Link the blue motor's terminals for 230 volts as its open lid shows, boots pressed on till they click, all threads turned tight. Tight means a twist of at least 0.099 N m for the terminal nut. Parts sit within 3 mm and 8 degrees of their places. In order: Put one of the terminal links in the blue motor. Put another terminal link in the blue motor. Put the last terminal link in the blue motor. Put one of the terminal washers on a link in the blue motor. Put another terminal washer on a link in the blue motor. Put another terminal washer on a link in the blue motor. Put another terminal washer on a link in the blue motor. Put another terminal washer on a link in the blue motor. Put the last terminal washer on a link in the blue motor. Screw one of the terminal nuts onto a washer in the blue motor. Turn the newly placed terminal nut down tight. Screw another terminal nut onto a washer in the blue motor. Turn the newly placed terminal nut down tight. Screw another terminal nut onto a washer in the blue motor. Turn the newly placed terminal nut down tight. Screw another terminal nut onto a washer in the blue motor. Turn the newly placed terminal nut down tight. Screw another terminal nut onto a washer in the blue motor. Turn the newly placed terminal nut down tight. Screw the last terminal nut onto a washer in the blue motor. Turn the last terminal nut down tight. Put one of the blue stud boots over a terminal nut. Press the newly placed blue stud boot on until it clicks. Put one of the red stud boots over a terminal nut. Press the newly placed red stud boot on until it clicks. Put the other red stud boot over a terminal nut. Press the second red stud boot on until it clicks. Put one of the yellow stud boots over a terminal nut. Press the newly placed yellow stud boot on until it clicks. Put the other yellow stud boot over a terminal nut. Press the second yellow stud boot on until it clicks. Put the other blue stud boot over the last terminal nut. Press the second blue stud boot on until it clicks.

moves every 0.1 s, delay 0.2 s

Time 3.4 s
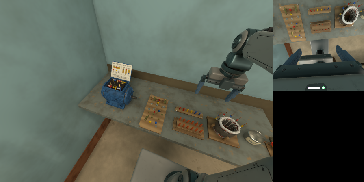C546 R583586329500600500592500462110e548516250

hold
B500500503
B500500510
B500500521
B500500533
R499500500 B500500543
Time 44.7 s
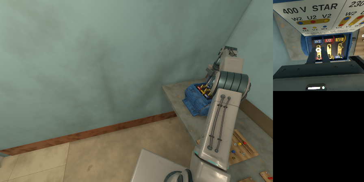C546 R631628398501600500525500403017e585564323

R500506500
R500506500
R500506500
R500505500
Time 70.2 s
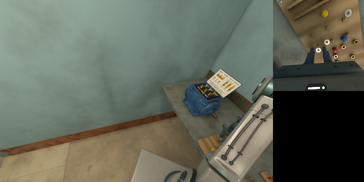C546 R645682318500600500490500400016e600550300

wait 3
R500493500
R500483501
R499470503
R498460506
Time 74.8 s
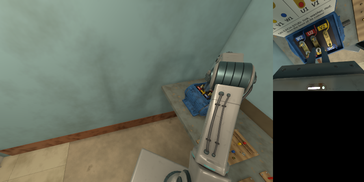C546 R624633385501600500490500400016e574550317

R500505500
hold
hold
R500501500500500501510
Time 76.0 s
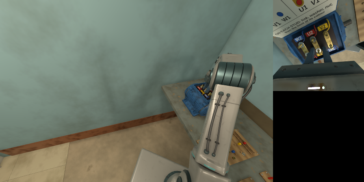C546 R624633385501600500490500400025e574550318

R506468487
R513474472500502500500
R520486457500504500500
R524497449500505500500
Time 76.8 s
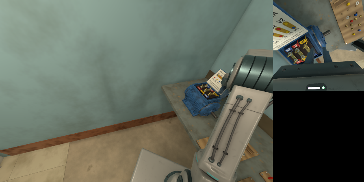C546 R637624359501600501480501402025e576537302

R522521451499508500500
R522523453500509500500
R522524453500509500500
R521526454500509500500
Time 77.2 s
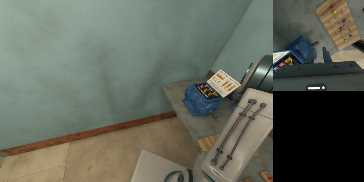C546 R646633339501600500469501405025e580535297

R520528454500509500500
R520530455500509500500
R520531456499509500500
R519534458499508500500
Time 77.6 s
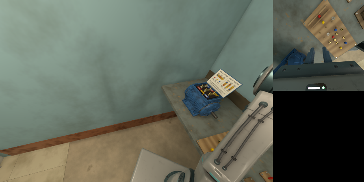C546 R655644320501600501457501410025e587536294

R518536460500507500500
R517538462500507500500
R515539466500507500500
R511538474500505500500
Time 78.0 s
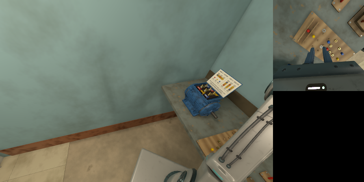C546 R663659304500600500447500415025e598542292

R508535482500504500500
R505527490500503500500
R502519496500502500500
R500509499
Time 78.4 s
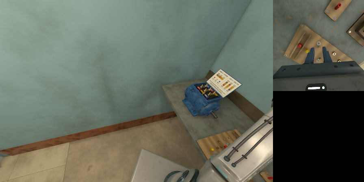C546 R667673295500600500442500419025e608550291

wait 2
R500500500
R500501500
R500505500
R500510500
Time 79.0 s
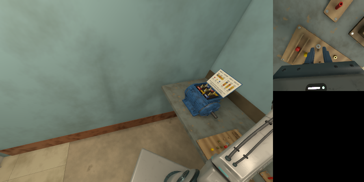C546 R667676295500600500442500419025e609551291

R500513500
R501513500
R500510500
R500507500
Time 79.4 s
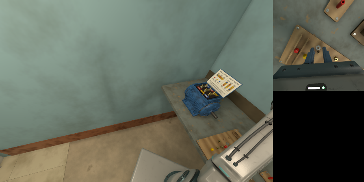C546 R667680295500600500441500419025e611554292

R500503500
hold
R500501500500500500475
hold
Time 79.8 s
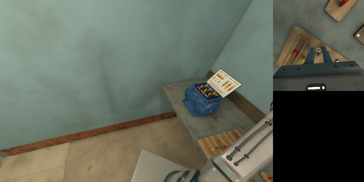C546 R667682295500600500442500419025e612555292

hold
hold
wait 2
R500493501
R499485503
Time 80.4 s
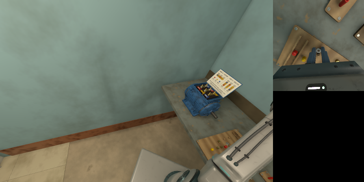C546 R667682295500600500442500419016e612555292

R497472508
R494464515
R493457523
R490455529500499500500
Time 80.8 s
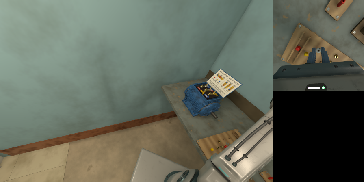C546 R666672298500600500442500419016e606549293

R488456533500498500500
R487458536500497500500
R487460538500496500500
R486462540500495500500
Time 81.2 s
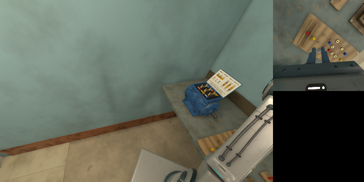C546 R661654311500600500444500417016e594541295

R485464541500494500500
R485465542500493500500
R485467543500493500500
R485469545500493500500
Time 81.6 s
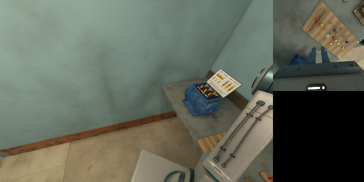C546 R655639328500600500451500413016e585537296

R484472546500493500500
R483474547500493500500
R482477549500493500500
R482480550500493500500
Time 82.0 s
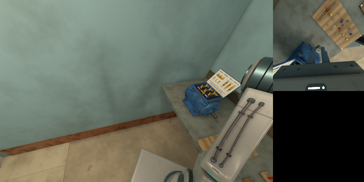C546 R648627346501600500459500409016e580537300

R482487551500494500500
R483495550501494500500
R485505544501495500500
R488512535500496500500
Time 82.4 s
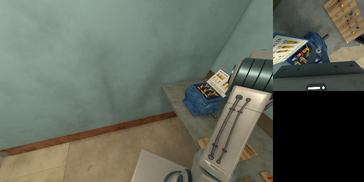C546 R640621367501600500468500405016e578543308

R492515523
R495513513501498500500
R498507505
hold
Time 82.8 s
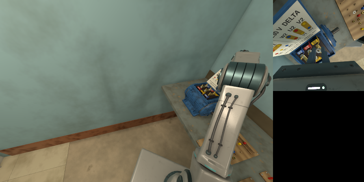C546 R637626378501600500472500404016e579549314

hold
hold
R501501500
R502503500
R502504500
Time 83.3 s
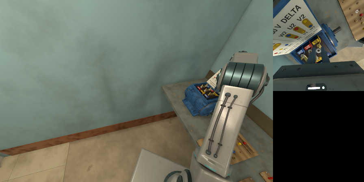C546 R637627378501600500473501404016e579549314

R501505500
R500505500
R500505500
R500505499
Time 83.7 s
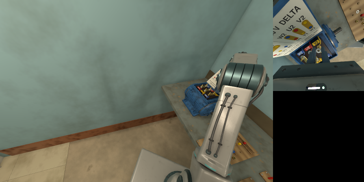C546 R637629378501600501473501404016e579550315

R500506500
R500506500
R500505500
R500505500
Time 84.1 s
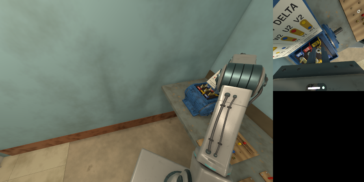C546 R637631378501600500473501404016e579550315

R500505500
R500505500
R500505500
R500505500
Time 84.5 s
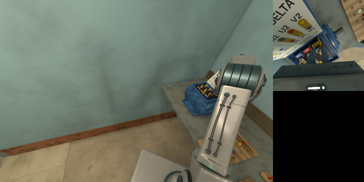C546 R637633378501600501473501404016e580551316

R500505500
hold
hold
R500501500499500500510
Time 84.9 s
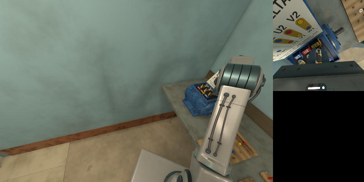C546 R637634378501600501473501404016e580551316

R500501500499500500509
R500501499500500500500
hold
R500501500
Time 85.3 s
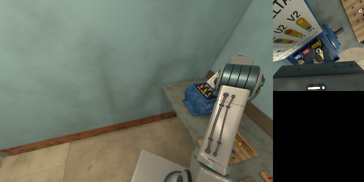C546 R637634378501600500473500404025e580551316

hold
hold
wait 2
R500494500
R501485499
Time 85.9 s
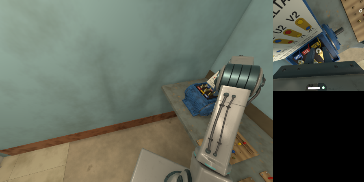C546 R637634378501600500473500404025e580551316

R502474494500502500500
R503468486500504500500
R506474469500506500500
R508485454500509500500
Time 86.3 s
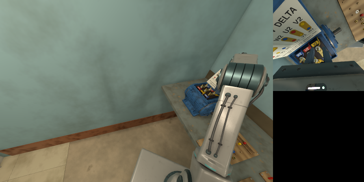C546 R638625376501600500470500405025e579548313

R510499446500512500500
R511510445500514500500
R510520447500516500500
R510525450500518500500
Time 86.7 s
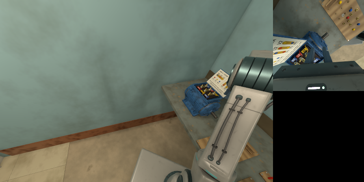C546 R642624356501600500456501410025e577538303

R509529453499519500500
R509532454499519500500
R508536456500519500500
R508538459500520500500
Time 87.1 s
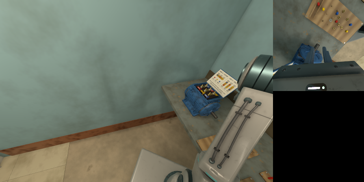C546 R646636335501600500434500425025e578535298

R507541462500519500500
R507544465500518500500
R506546468500517500500
R505547472499516500500
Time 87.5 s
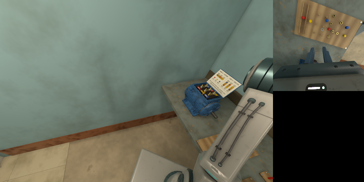C546 R649655318500600500414501448025e584538299

R503544479499513500500
R502538487500510500500
R501528493501507500500
R501519497500505500500
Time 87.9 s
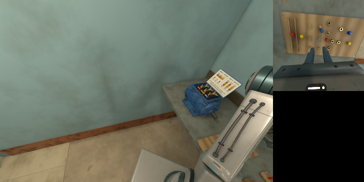C546 R651672310500600500407500464025e593546302

R500509499500503500500
R500503500
hold
hold
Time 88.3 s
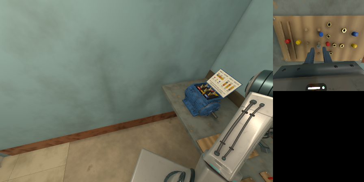C546 R651676310500600500405500468025e596549303

R500505501
R500510500
R500513500
R500513500
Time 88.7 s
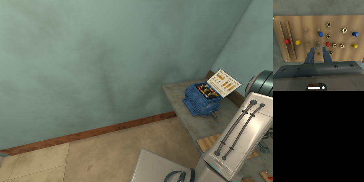C546 R651678310500600500405500468025e597550304

R499511501
R499508500500499500500
hold
hold
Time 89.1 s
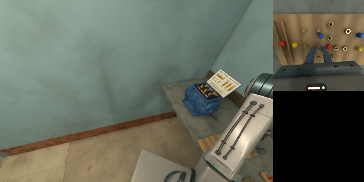C546 R650682310500600500406500467025e599553304

R500501500500500500475
hold
hold
hold
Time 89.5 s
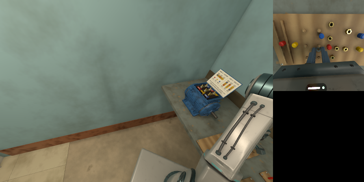C546 R651682310500600500406500467016e599553304

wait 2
R500494500
R500485501
R499472504
R497463508
R495456515500497500500
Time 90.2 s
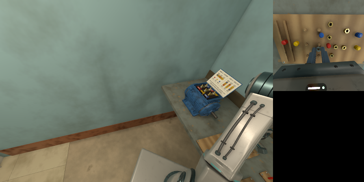C546 R650677311500600500406500467016e596549304

R493453521500494500500
R491452526500491500500
R490454529500488500500
R489457533500486500500
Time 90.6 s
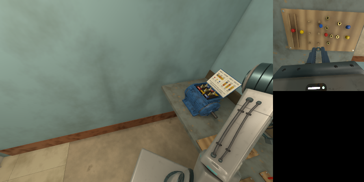C546 R647658318500600500408500460016e585540301

R488460535499484500500
R486463538500482500500
R486465540500481500500
R485467542500480500500
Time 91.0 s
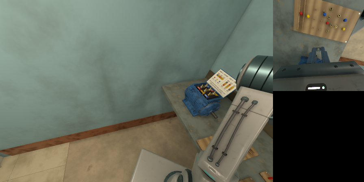C546 R642641332501600500420500440016e576535299

R485470544500480500500
R484474545500480500500
R484477546500480501500
R483482548500481501500
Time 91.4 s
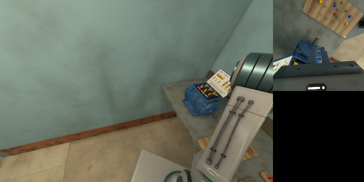C546 R636628350501600500440500420016e572535301

R483489548500483500500
R484499543500485500500
R487506535501487500500
R493510523501489500500
